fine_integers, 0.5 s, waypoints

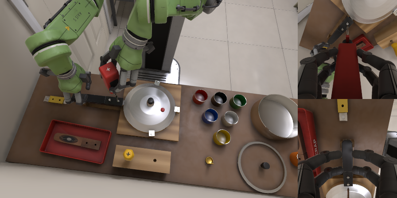R 477 -246 96, 0 0 -100, -100 0 0, 17, tips 18 -17 130, 18 16 131, -18 17 131, -18 -16 130. L 476 -114 219, 32 -38 -87, 77 64 0, 35, tips 18 25 146, 18 -26 146, -18 -26 146, -18 25 146. Base. Camera 716 1 695, -38 0 -93, -12 99 4
47747,-24552,9583,-22219,22168,43,1680,1845,-1653,13013,1842,1627,13057,-1842,1652,13050,-1842,-1625,13036,47560,-11443,21856,11281,24019,-3038,3528,1804,2514,14585,1842,-2614,14599,-1842,-2610,14617,-1842,2533,14598,0,0,0

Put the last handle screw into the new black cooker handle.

47703,-24550,9570,-22220,22170,31,1584,1846,-1647,13014,1842,1631,13042,-1842,1676,13073,-1842,-1636,13029,47414,-11429,19975,11427,23954,-2989,2054,1788,6,13583,1942,1078,12900,-1742,1101,13013,-1742,-1067,12898,-10,7,1
